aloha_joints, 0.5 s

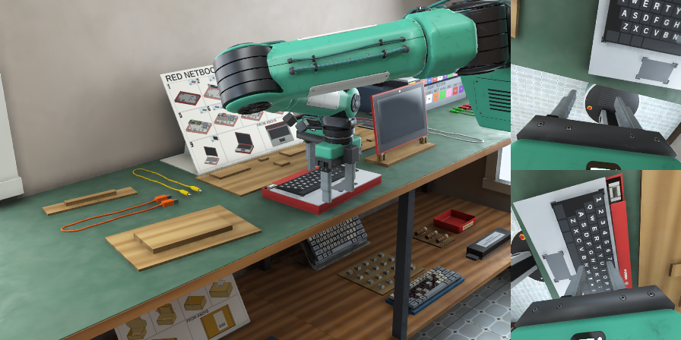R joints 82 -4 -106 79 -95 74 -7, 524 148 55, 0 0 -100, 100 2 0, 41. L joints 80 61 -110 134 66 -74 81, 370 254 62, -1 0 -100, 6 -100 0, 74. Torso joints 670. Base. Camera -464 1255 582, 70 -63 -34, -68 -73 -3
[1.399, 1.067, -1.926, 2.343, 1.153, -1.284, 1.416, 0.67, 1.435, -0.064, -1.842, 1.375, -1.659, 1.291, -0.124, 0.37, 0.670, 0.000, 0.000, 0.000]

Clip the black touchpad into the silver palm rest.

[1.397, 1.067, -1.927, 2.345, 1.148, -1.283, 1.418, 0.67, 1.461, 0.161, -1.821, 1.481, -1.659, 1.290, 0.342, 0.67, 0.671, 0.000, 0.000, 0.000]
